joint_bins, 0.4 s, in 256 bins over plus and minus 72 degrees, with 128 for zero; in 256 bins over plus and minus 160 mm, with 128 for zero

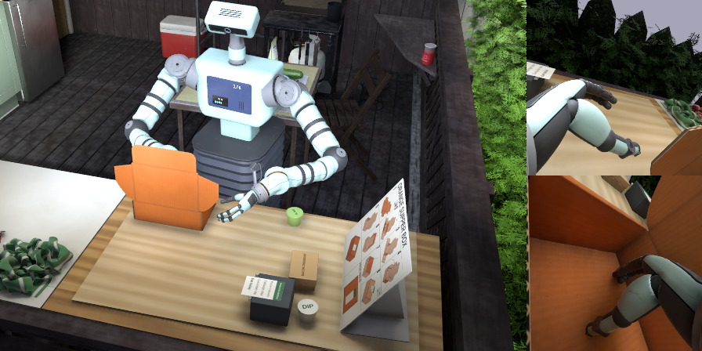R joints 54 23 -49 87 67 -74 31, 512 23 23, 3 1 -100, 64 77 3, 75, tips 12 -5 104, 18 83 106, 4 82 105. L joints 33 55 -26 98 72 -31 82, 590 214 159, 30 -87 -38, -94 -33 0, 66, tips 12 0 104, 17 -78 105, 4 -78 105. Torso joints 304. Base. Camera 1875 839 1263, -77 -30 -56, -38 92 4

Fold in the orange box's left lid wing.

128 128 128 128 128 128 128 233 128 128 129 128 128 128 128 128 128 122 123 131 141 114 121 141 209 128 128 128 128 128 128 128 128 128 128 128 128 128
